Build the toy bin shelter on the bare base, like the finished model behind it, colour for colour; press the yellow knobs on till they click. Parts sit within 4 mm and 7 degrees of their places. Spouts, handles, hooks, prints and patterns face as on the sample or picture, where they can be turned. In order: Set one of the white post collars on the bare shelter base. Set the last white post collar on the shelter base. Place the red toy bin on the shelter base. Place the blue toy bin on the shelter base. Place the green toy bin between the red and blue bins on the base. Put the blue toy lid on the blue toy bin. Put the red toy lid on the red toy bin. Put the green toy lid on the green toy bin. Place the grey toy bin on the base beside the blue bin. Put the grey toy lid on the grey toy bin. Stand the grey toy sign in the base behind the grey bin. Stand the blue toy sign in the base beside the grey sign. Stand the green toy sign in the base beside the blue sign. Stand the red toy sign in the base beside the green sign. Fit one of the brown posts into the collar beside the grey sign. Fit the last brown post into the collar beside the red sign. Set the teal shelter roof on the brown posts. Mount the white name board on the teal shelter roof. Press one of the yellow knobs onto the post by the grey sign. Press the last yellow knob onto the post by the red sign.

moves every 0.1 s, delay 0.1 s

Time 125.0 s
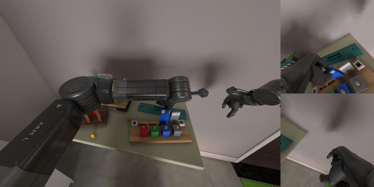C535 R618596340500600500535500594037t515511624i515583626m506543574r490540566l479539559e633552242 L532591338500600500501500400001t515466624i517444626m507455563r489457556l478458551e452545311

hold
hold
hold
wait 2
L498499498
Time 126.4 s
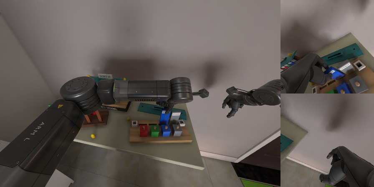C535 R618596340500600500535500594037t515511624i515583626m506543574r490540566l479539559e633552242 L532591338500600501505501400001t517466624i517444626m507455563r489457556l478458551e454545310

L499501499500499500500
L499502499
L499504499
L499505499
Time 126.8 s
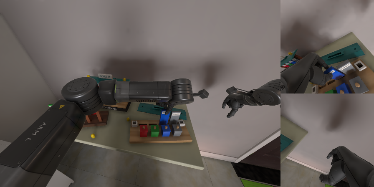C535 R618596340500600500535500594037t515511624i515583626m506543574r490540566l479539559e633552242 L532593338499600501506501400001t517466624i517444626m507455563r489457556l478458551e454546311

L499505499
L499498499
L499498499
hold
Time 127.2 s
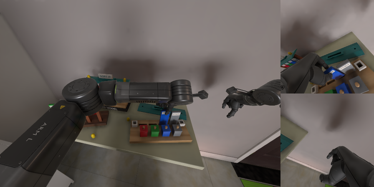C535 R618596340500600500535500594037t515511624i515583626m506543574r490540566l479539559e633552242 L532593338499600501506501400001t517466624i517444626m507455563r489457556l478458551e454547311

hold
Lt500489496
hold
hold
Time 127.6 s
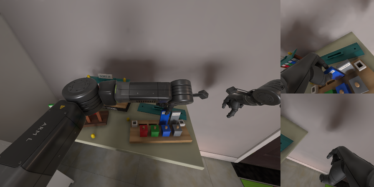C535 R618596340500600500535500594037t515511624i515583626m506543574r490540566l479539559e633552242 L532593338499600501506501400001t516466624i517444626m507455563r489457556l478458551e454546311

L498496499
L498494499
hold
hold
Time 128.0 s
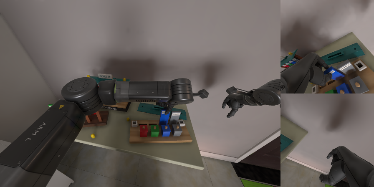C535 R618596340500600500535500594037t515511624i515583626m506543574r490540566l479539559e633552242 L532592338499600501506501400001t516466624i517444626m507455563r489457556l478458551e454546310

hold
hold
L500499499502502501500
L500499499502504501500
L499499499502504500500
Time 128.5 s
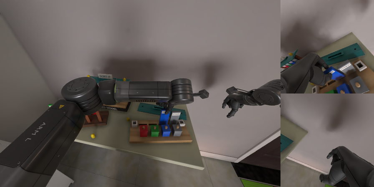C535 R618596340500600500535500594037t515511624i515583626m506543574r490540566l479539559e633552242 L532592338498600503504503400001t516466624i517444626m507455563r489457556l478458551e454546310

L498500499
L498502499
L499503499
L499504499
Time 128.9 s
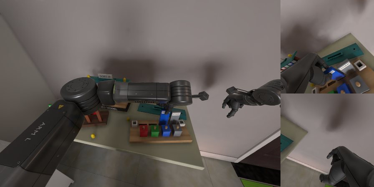C535 R618596340500600500535500594037t515511624i515583626m506543574r490540566l479539559e633552242 L532592338499600504502504400001t516466624i517444626m507455563r489457556l478458551e453546311

L499504499
L499504499
L499504499
L499504499
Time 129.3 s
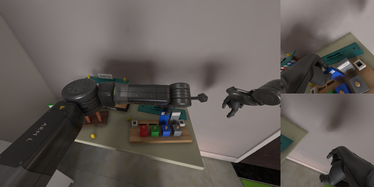C535 R618596340500600500535500594037t515511624i515583626m506543574r490540566l479539559e633552242 L532595338499600504502504400001t516466624i517444626m507455563r489457556l478458551e453548311

L499504499
hold
hold
Lt501490497
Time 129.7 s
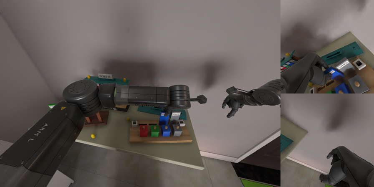C535 R618596340500600500535500594037t515511624i515583626m506543574r490540566l479539559e633552242 L532596338499600504502504400002t516466624i517443626m507455563r489457556l478458551e453548311

Lt501495499i501506498
Lt500501500i500499500
L499498499
Lt500501500i500498500
Lt500502500i500498500
L499497499t500503500i499497500
L499487499t500509500i499490500m500500503r500501504l500501503
L496476499t500509500i499489499m500501506
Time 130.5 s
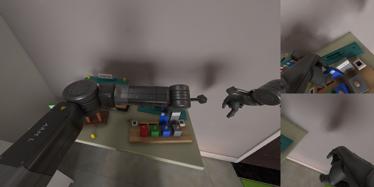C535 R618596340500600500535500594037t515511624i515583626m506543574r490540566l479539559e633552242 L532596338499600504502504400006t516469624i516441626m507455563r489457556l478458551e453548311

L480474500t499505500m500501504r501503504l501503504e484486500
L462480502m500501506r500501505l501502503e467489501
L449487504499499500500m500500505r500501505l501501503e455492500
L444489505m500500505r500499503
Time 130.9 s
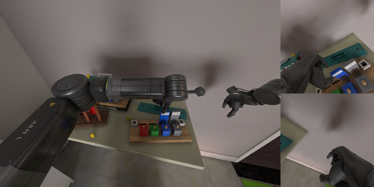C535 R618596340500600500535500594037t515511624i515583626m506543574r490540566l479539559e632552242 L523586339499600504502504400018t515476624i515430625m507456570r490460563l478461556e441543311

L443493504r500500502l501500502
L443493504500499500500
L443493504r500500501l500500502
L443493504r500500501e449500484
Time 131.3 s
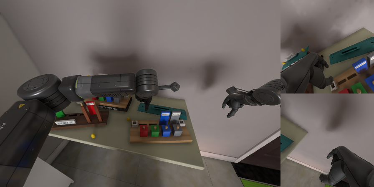C535 R618596340500600500535500594037t515511624i515583626m506543574r490540566l479539559e633552242 L503584341499600503503503400018t515476624i515430625m507456574r490460565l479461558e425543309

L442493504499499500500e449499480
L442492504
L443493505
L443493505
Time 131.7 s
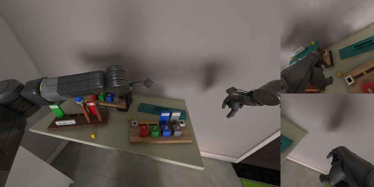C535 R618596340500600500535500594037t515511624i515583626m506543574r490540566l479539559e633552242 L478582344500600503505503400018t515476624i515430625m507456574r490460566l478461560e399545300

L443493504499499500500
L443493504e463503469
L443493504500499500500e465503467
L443493504500499500500e469504467
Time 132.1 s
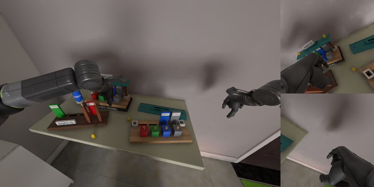C535 R618596340500600500535500594037t515511624i515583626m506543574r490540566l479539559e633552242 L458579346500600502505502400018t515476624i515430625m507456574r490460566l478461560e387547290

L443493504e472505467
L442493505500499500500
L442496505500499500500
L443498505
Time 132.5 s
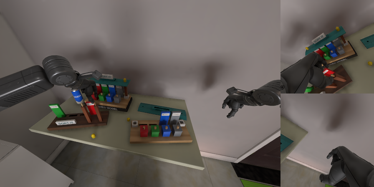C535 R618596340500600500535500594037t515511624i515583626m506543574r490540566l479539559e634552242 L435577348500600501506501400018t515476624i515430625m507456574r490460566l479461560e375549277

L444503504500499500500
L444507504500499500500
L444509504
L444511505499499500500
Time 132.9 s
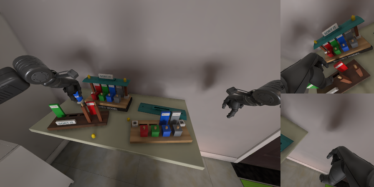C535 R618596340500600500535500594037t515511624i515583626m506543574r490540566l479539559e634552242 L410578351500600501508501400018t515476624i515430625m507456574r490460566l479461560e367553263

L444511505
L445511504500499500500
L445510504
L446511504500499500500
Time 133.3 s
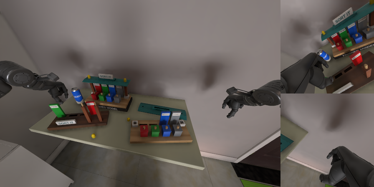C535 R619596340500600500535500594037t515511624i515583626m506543574r490540566l479539559e634552242 L390583353500600500509500400018t515476624i515430625m507456574r490460566l479461560e365555258

L455513504
L469513503
L484508501e498497497
Le500497499
